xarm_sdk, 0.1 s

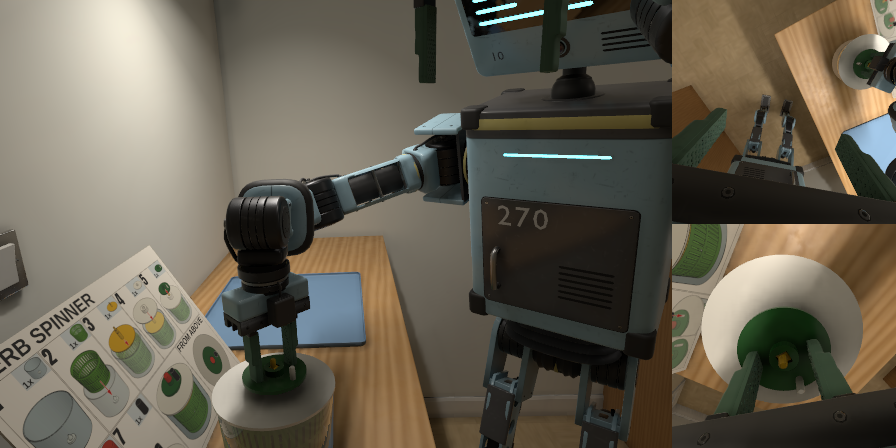R 575 -225 149, 0 0 -100, -99 13 0, 46. L 486 30 529, 1 0 -100, 0 -100 0, 110. Base. Camera 915 214 493, -72 -65 -25, -66 75 -5
right.set_servo_cartesian([574.5, -225.3, 148.9, 179.9, 0.3, -97.5])
right.set_gripper_position(358)
left.set_servo_cartesian([486.0, 30.3, 529.1, 180.0, -0.4, 0.0])
left.set_gripper_position(850)
base.move(0.0, 0.0, 0.0)

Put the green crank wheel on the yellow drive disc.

right.set_servo_cartesian([570.2, -232.6, 171.9, 180.0, 0.4, -97.5])
left.set_servo_cartesian([485.5, 30.3, 530.2, 180.0, -0.5, 0.0])
base.move(0.1, -0.1, 0.0)
